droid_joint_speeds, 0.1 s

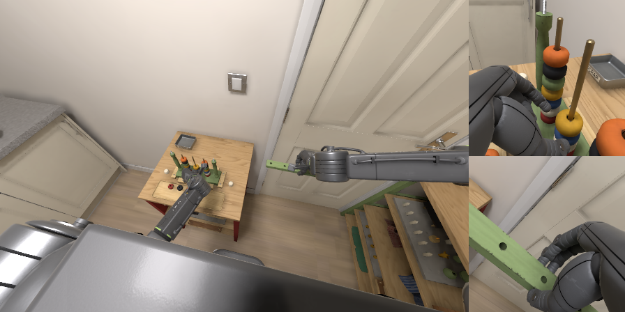R joints 103 46 -128 129 37 -65 103, 459 -154 1096, 0 0 -100, 100 -2 0, 23, tips 13 22 104, 20 57 105, 5 58 105, -8 36 47, -18 35 43. L joints -6 13 -15 93 -42 -64 136, 479 298 898, 69 0 -73, 0 -100 0, 22, tips 13 -15 104, 12 -63 105, 5 -36 61, -8 -34 53, -18 -33 47. Torso joints 920. Base. Head 12 54. Camera 126 15 1580, 57 12 -81, 21 -98 0

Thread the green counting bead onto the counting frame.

[-0.01, -0.01, 0.00, -0.02, 0.00, 0.01, 0.00, 0.90, 0.000, 0.000, 0.000, 0.000, 0.000, 0.000, 0.000, 0.000, 0.000, 0.000, 0.000, 0.000, 0.000, 0.000, 0.000, -0.45, 0.04, -0.12, 0.18, -0.25, 0.03, 0.35, 0.72, 0.000, 0.000, 0.000, 0.000, 0.000, 0.000, 0.000, 0.000, 0.000, 0.001, -0.001, 0.011, 0.000, 0.000, 0.000, 0.003, 0.000, 0.000, 0.00, 0.00, 0.00]
